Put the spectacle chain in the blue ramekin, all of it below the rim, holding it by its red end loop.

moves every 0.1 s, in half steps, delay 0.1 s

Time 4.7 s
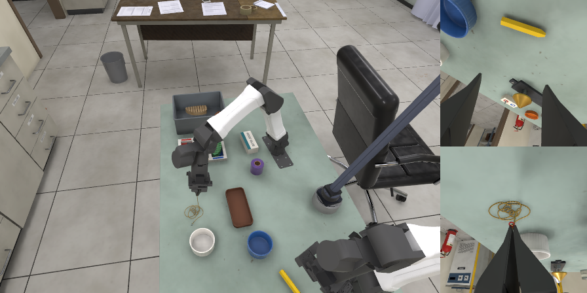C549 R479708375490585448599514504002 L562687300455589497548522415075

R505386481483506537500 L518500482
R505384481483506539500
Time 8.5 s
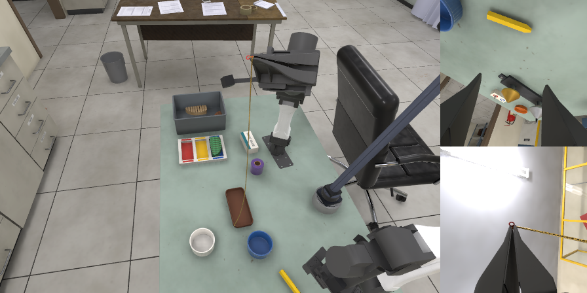C549 R513552344466432435493571430002 L565686296455589493552519417075

R563498460500482500500
R561500461500482500500
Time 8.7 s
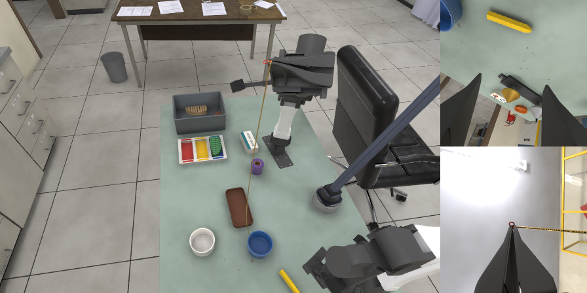C549 R519551340470432433497571429002 L565686296455589493552519417075

R555498466500484500500
R548500470500486500500
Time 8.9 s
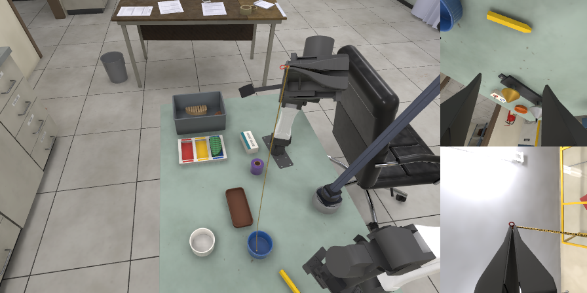C549 R525551337474432432501570429002 L565686296455589493552519417075

R540500476500488500500
R532500482500490500500
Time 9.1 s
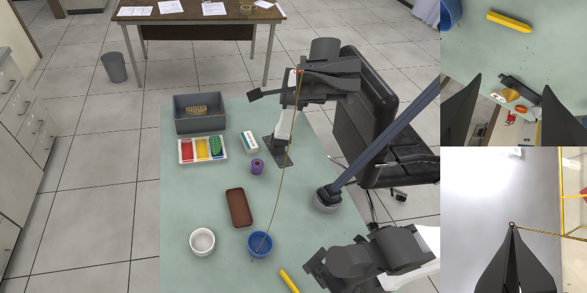C549 R529551334477432431504570429002 L565686296455589493552519417075

R522500488
R515500492500496500500
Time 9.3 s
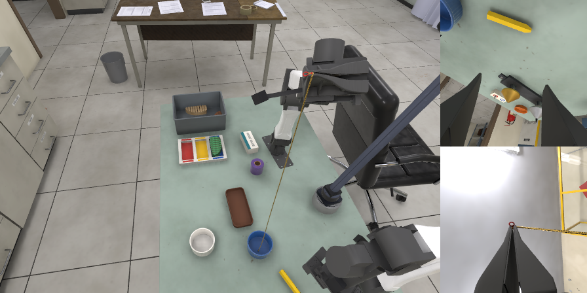C549 R532551333479432430506570429002 L565686296455589493552519417075

hold
hold
